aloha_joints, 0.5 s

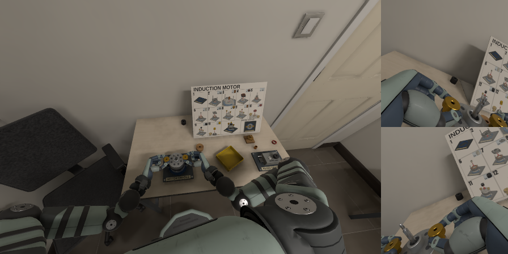R joints 39 52 66 136 -73 25 -80, 382 -77 100, 45 86 -22, 88 -47 0, 9, tips 12 25 104, 13 55 105, 6 38 52, -8 36 47. L joints 64 46 50 128 -60 27 -58, 400 14 99, 21 -95 -22, -98 -21 -1, 9, tips 14 -23 104, 14 -52 105, 5 -38 52, -8 -36 46. Torso joints 719. Base. Head -16 51. Camera 126 -22 647, 61 -18 -78, -28 -96 0
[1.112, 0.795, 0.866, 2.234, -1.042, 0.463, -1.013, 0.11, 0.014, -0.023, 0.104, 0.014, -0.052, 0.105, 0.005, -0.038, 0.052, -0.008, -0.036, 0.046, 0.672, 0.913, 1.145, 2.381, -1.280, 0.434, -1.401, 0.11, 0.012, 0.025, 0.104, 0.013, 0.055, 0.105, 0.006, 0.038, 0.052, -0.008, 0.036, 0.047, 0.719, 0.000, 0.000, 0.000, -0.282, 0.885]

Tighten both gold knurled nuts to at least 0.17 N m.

[1.109, 0.797, 0.864, 2.231, -1.042, 0.460, -1.011, 0.00, 0.018, -0.058, 0.086, 0.020, -0.018, 0.085, 0.005, -0.038, 0.053, -0.008, -0.036, 0.046, 0.542, 0.836, 1.254, 2.386, -1.374, 0.452, -1.545, 0.00, 0.018, 0.059, 0.087, 0.021, 0.018, 0.083, 0.006, 0.038, 0.052, -0.008, 0.037, 0.047, 0.719, 0.000, 0.000, 0.000, -0.282, 0.885]
